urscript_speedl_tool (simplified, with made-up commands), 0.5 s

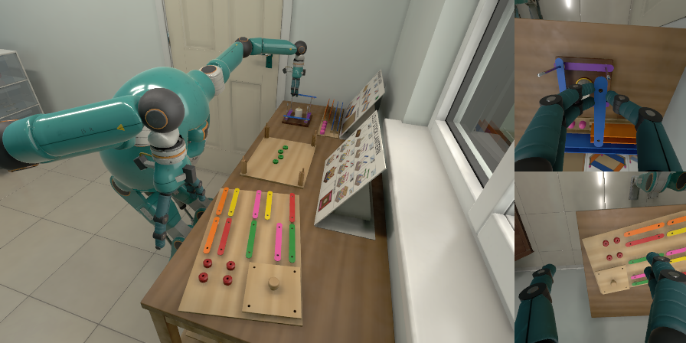R -151 415 429, 0 100 0, 31 0 95, 126, tips 0 -75 146, 12 74 147, -12 74 147. L 230 524 1537, 1 100 0, 31 0 95, 13, tips 0 16 145, 12 -15 147, -12 -14 147. Base. Camera 666, 2 57 82, 100 -3 0

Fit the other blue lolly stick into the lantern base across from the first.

right: speedl(in_tool([0.000, 0.000, 0.000, 0.00, 0.00, 0.00]), a=5)
right: rq_move(0)
right: set_thumb([0.000, 0.000, 0.000])
right: set_index([0.000, 0.000, 0.000])
right: set_middle([0.000, 0.000, 0.000])
left: speedl(in_tool([0.017, 0.024, 0.010, 0.00, 0.00, 0.03]), a=5)
left: rq_move(255)
left: set_thumb([0.000, 0.000, 0.000])
left: set_index([0.000, 0.000, 0.000])
left: set_middle([0.000, 0.000, 0.000])
set_base([0.000, 0.000, 0.000])
